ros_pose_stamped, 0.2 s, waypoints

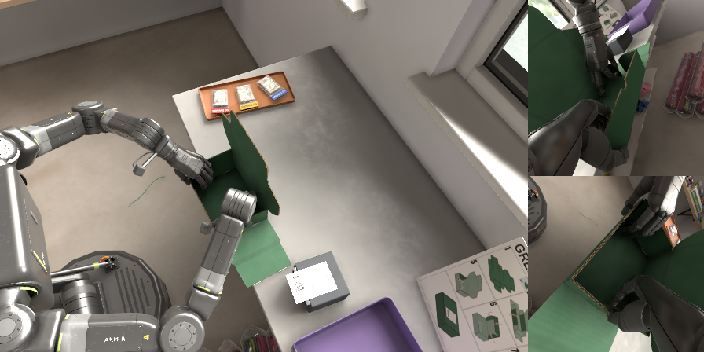R 630 -103 791, 28 -33 -90, 1 94 -34, 40, tips 20 44 124, 22 57 122, 0 141 112, -16 133 108, -28 100 105. L 522 85 786, 6 -6 -100, -72 68 -9, 38, tips 15 -20 124, 21 -73 126, 4 -73 125, -13 -74 122, -27 -76 108. Base. Camera 480 -507 1817, 21 45 -87, 92 -40 1
right_pose: {position: {x: 0.6303, y: -0.1030, z: 0.7910}, orientation: {x: -0.018, y: 0.975, z: -0.170, w: 0.141}}
right_gripper: {position: 0.0398}
right_thumb: {thumb_x: 0.0199, thumb_y: 0.0442, thumb_z: 0.1237}
right_index: {index_x: 0.0216, index_y: 0.0567, index_z: 0.1220}
right_middle: {middle_x: -0.0004, middle_y: 0.1414, middle_z: 0.1119}
right_ring: {ring_x: -0.0155, ring_y: 0.1334, ring_z: 0.1081}
right_little: {little_x: -0.0281, little_y: 0.1002, little_z: 0.1046}
left_pose: {position: {x: 0.5223, y: 0.0853, z: 0.7857}, orientation: {x: -0.395, y: 0.918, z: -0.040, w: 0.018}}
left_gripper: {position: 0.0376}
left_thumb: {thumb_x: 0.0153, thumb_y: -0.0204, thumb_z: 0.1243}
left_index: {index_x: 0.0208, index_y: -0.0729, index_z: 0.1256}
left_middle: {middle_x: 0.0037, middle_y: -0.0731, middle_z: 0.1254}
left_ring: {ring_x: -0.0126, ring_y: -0.0738, ring_z: 0.1221}
left_little: {little_x: -0.0273, little_y: -0.0759, little_z: 0.1084}
base: {forward: 0.0000, left: 0.0000, turn_left: 0.000}

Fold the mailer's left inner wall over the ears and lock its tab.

right_pose: {position: {x: 0.6307, y: -0.1066, z: 0.7808}, orientation: {x: -0.022, y: 0.972, z: -0.192, w: 0.135}}
right_gripper: {position: 0.0245}
right_thumb: {thumb_x: 0.0196, thumb_y: 0.0653, thumb_z: 0.1136}
right_index: {index_x: 0.0208, index_y: 0.0451, index_z: 0.1171}
right_middle: {middle_x: 0.0039, middle_y: 0.1336, middle_z: 0.1177}
right_ring: {ring_x: -0.0155, ring_y: 0.1336, ring_z: 0.1080}
right_little: {little_x: -0.0282, little_y: 0.1003, little_z: 0.1046}
left_pose: {position: {x: 0.5257, y: 0.0873, z: 0.7875}, orientation: {x: -0.411, y: 0.911, z: -0.039, w: 0.018}}
left_gripper: {position: 0.0359}
left_thumb: {thumb_x: 0.0123, thumb_y: -0.0221, thumb_z: 0.1238}
left_index: {index_x: 0.0208, index_y: -0.0727, index_z: 0.1256}
left_middle: {middle_x: 0.0037, middle_y: -0.0732, middle_z: 0.1253}
left_ring: {ring_x: -0.0126, ring_y: -0.0739, ring_z: 0.1220}
left_little: {little_x: -0.0282, little_y: -0.0730, little_z: 0.1092}
